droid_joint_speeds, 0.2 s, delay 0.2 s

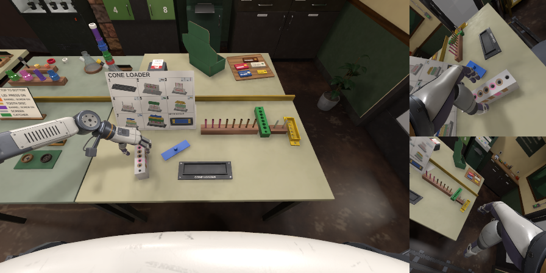R joints -45 65 96 136 97 -102 22, 282 -429 457, 0 0 -100, 100 0 0, 96, tips 15 -12 123, 23 106 124, 6 106 125, -10 40 66, -21 39 59. L joints 63 63 -93 91 115 -43 -70, 482 281 85, 0 0 -100, -22 97 0, 67, tips 15 -6 124, 24 -87 125, 6 -87 126, -10 -40 66, -22 -39 59. Torso joints 784. Base. Head 0 55. Camera 122 0 707, 57 0 -82, 0 -100 0

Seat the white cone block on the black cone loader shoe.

[0.00, 0.00, 0.00, 0.00, 0.00, 0.00, 0.00, 0.00, 0.000, 0.000, 0.000, 0.000, 0.000, 0.000, 0.000, 0.000, 0.000, 0.000, 0.000, 0.000, 0.000, 0.000, 0.000, -0.16, -0.09, 0.03, -0.15, 0.04, 0.09, -0.14, 0.31, 0.000, 0.000, 0.000, 0.000, 0.000, 0.000, 0.000, 0.000, 0.000, 0.000, 0.000, 0.000, 0.000, 0.000, 0.000, 0.000, 0.000, 0.000, 0.00, 0.00, 0.00]
